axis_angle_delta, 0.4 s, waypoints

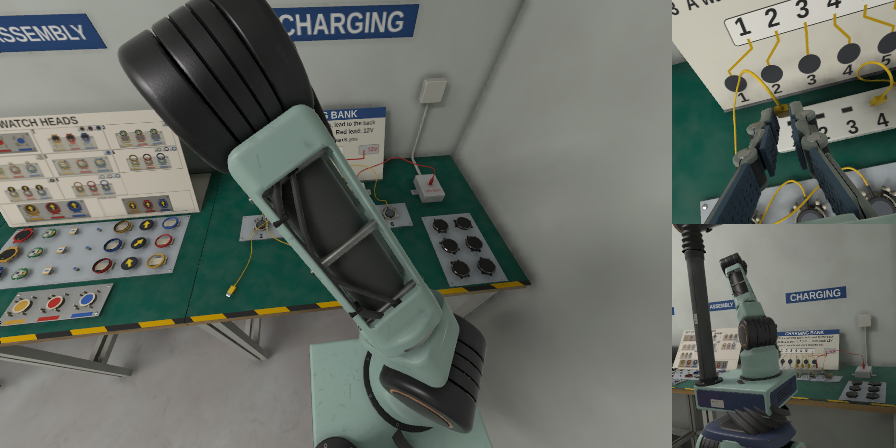R 608 225 110, 63 1 -78, 1 -100 0, 14. Base. Camera -6 127 651, 60 -7 -79, -11 -99 0

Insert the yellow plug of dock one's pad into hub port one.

position: 0.0 0.0 -2.8; rotation: 0.15 -0.96 -0.22 1.5; gripper: 0.0
base: 0.0 0.0 0.0
